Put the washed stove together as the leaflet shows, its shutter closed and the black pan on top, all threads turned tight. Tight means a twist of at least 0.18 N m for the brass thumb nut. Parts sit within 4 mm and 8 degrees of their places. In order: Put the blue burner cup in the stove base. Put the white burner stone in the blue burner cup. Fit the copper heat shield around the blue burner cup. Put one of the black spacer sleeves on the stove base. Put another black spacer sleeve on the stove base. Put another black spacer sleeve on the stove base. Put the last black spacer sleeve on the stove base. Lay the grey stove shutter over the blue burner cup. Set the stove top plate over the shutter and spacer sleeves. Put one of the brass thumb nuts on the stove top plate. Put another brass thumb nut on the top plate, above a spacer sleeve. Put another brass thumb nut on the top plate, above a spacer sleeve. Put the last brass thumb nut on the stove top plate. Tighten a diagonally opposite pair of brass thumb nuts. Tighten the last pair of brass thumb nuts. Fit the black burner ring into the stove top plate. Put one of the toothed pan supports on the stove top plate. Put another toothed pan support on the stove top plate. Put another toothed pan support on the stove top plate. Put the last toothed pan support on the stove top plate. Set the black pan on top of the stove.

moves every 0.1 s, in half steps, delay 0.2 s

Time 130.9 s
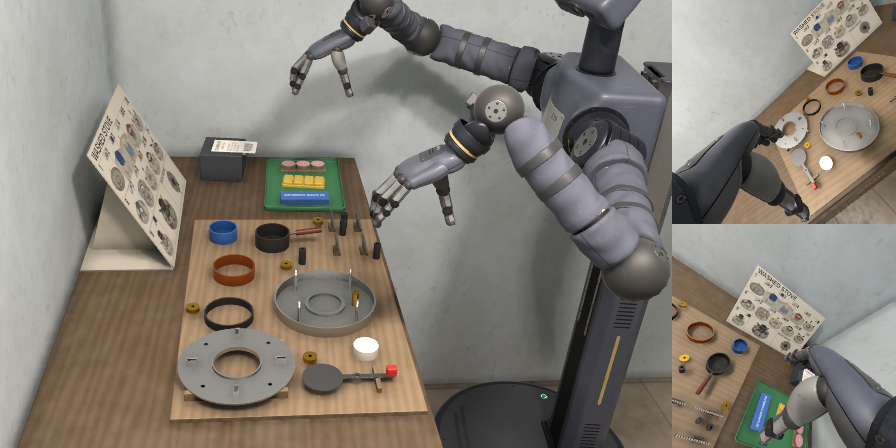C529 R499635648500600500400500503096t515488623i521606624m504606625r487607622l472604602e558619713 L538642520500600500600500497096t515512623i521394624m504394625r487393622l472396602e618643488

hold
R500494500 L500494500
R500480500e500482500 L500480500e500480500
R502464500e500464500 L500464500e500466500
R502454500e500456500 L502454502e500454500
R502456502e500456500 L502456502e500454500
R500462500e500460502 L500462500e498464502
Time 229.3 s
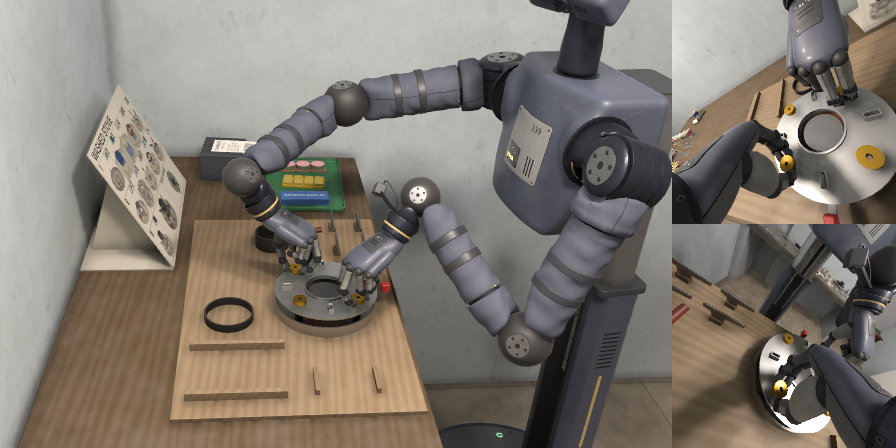C529 R490700571500600500600500493018t515528624i524561625m506561625r490543556l478542550e511635628 L521700547498600499585502552017t515469624i524436625m507437625r490457556l478458551e592696514

R500502502500600500500t501500500m500499500 L500502500500600498500t500499500i500499500m501500500
R500502502500610500500t501501500m500499500e514500610 L500502500500610498500t500499500i500501500m501500500
R500502504500610500500i499499500 L502502500500612498500i500501500
R498500504498608502500e524484597 L502500500502608498500
R500500502498598502500t500501500e520468577 L500498500502598498500
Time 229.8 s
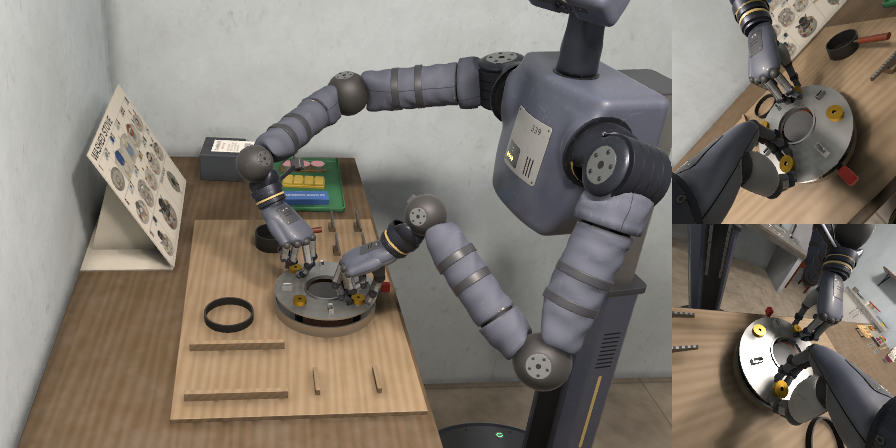C529 R490701571500600501567501426020t515527624i525562626m506563626r490542556l478542550e513635646 L521701547500600498597500477020t515471625i524435626m507436626r490457556l478458551e594693496

R500500502498580500500 L500498500502580500500
R500500502498568500500i500498499m500497498e507464529 L500500500502566500500t500498499i499502499m500502499
R500500504500562502500t500502500m500496498 L500500500502562498500m500503499
R500500504500560502500 L500500500502560498500t499497499
R502500502500558500500m499495498e507504513 L500498500502558500500t499499499m499503499r500502505l500502504
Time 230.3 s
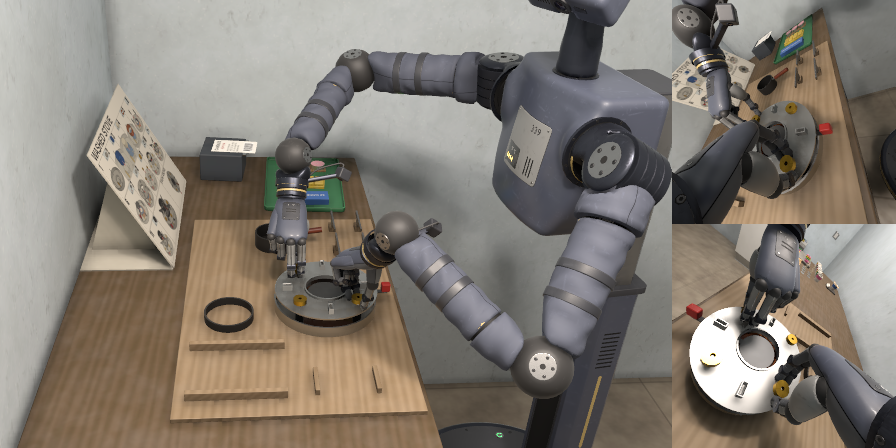C529 R490701571500600500494500400020t515527624i524562626m507563625r490542556l478542550e517628664 L520701547500600499552500414020t516471624i524435625m507435626r490457556l478458551e588682479

R502500500500556500500e514546520 L500498500500556500500t499495499i500502500m499504499r500503510l501503508
R500500500500558500500m499495498e517568514 L500500500500558500500t500491498i500504499m499505498r500502506l501502505
R500500500500576500500t501502499e520588504 L500500502500576500500t500487497i499506498m500506497r500499499l501499499
R500498500500590500500t501500499i500503500m500497498 L498500502500590500500t500490498i499504499m500505498r500500498l501500498
R500498500500540502500t501492499i500513500m500507499r500499502l500500502 L498498500500538500500t500496499i500501500m500502500r500501500l500501500
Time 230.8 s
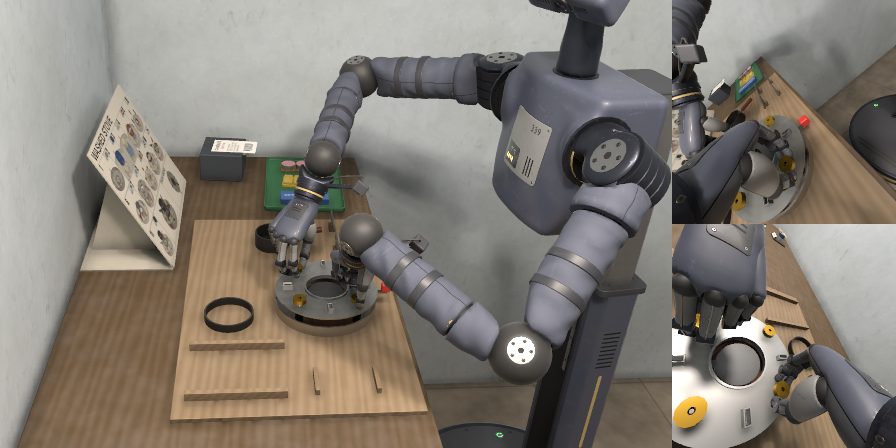C529 R490701571501600501441501419020t515527625i524561625m506563625r490542556l478542550e520632668 L521701547500600500496500400018t516470624i524437625m506436625r490460563l479461557e578676478

R500498498500464502500t501491499i500512500m500510499r500499506l500499503 L500498500500462500500t500501500i500499501m500499501r500500502l500501502
R502500500500426500500t500492500m501510500r500499506l501498506e498456520 L502500500500424500500t499503500i500498500m500498500r500500502
R502498500500424500500t500499500m501505501r500499503l501499503 L502500498500422500500t500503500i500497500m500497500
R498498502500430500500r500500502l501498503 L500500498500430502500t500504500i500495500m500496500e551526489
R496500500500432500500r500500502l501499503 L500500500500432502500t500507500i500493500m500492499r500500501l500500501
